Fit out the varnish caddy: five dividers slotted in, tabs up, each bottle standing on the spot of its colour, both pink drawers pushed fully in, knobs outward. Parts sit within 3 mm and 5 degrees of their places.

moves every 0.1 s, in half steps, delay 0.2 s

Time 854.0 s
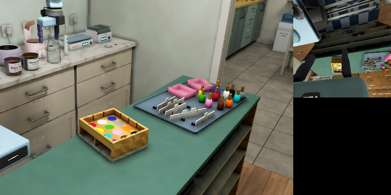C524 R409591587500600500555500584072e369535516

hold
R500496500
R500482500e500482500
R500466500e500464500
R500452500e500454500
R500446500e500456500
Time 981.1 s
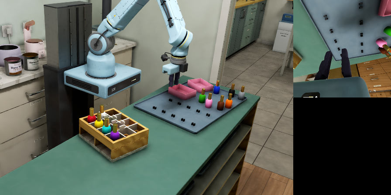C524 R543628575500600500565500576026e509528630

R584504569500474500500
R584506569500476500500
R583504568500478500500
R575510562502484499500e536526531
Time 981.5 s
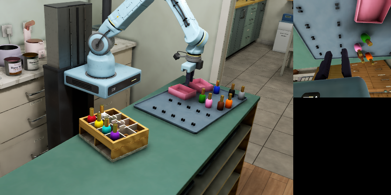C524 R564629591500600500547500588026e516532639

R559518550502490499500
R541526531
R518528512
R503520503
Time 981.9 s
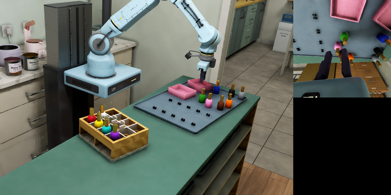C524 R577631603500600501538499593026e522536643

hold
R500502500
hold
hold
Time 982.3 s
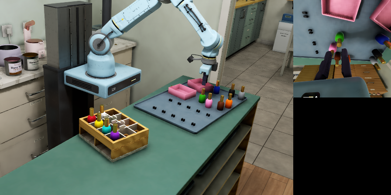C524 R580635604500600501537499593026e524539644

R500510500
R499520503
R501526502
R500524500
R499530498
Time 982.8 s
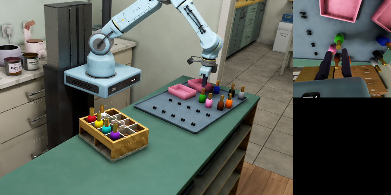C524 R580638605500600501538499593026e525540643

R498536496
R499530498
R499520498
R500510500
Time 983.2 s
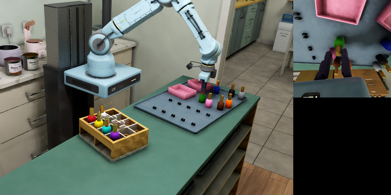C524 R579645604500600501538499593026e528543642

R500504500
hold
hold
R500500500500498500474
hold
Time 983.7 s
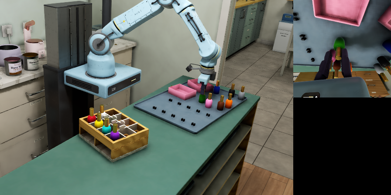C524 R579647604500600501538499593026e529544642

hold
hold
hold
hold
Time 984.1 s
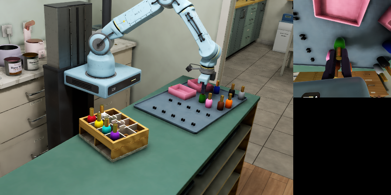C524 R579647604500600501537499593014e529544642

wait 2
R500496500
R499484498
R495470493
R478460479500502500500
R458460461500506500500
